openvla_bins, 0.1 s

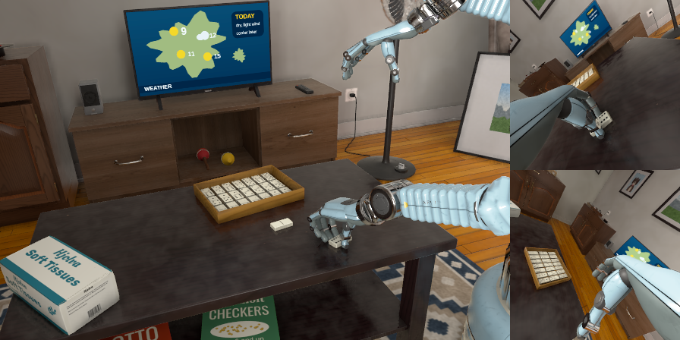R 307 -251 1102, 5 91 41, -84 -18 51, 108, tips 16 23 126, 25 155 127, 7 155 127, -11 156 122, -28 156 103. L 200 161 987, 4 90 43, 52 35 -78, 25, tips 16 -69 128, 25 -110 128, 6 -110 127, -11 -107 123, -28 -110 106. Camera 581, -5 -91 -41

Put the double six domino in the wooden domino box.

128 128 128 128 128 128 255 128 128 128 128 128 128 128 128 128 128 128 128 128 128 128 128 126 127 128 128 128 20 128 125 128 128 130 128 128 129 128 128 128 128 128 128 128
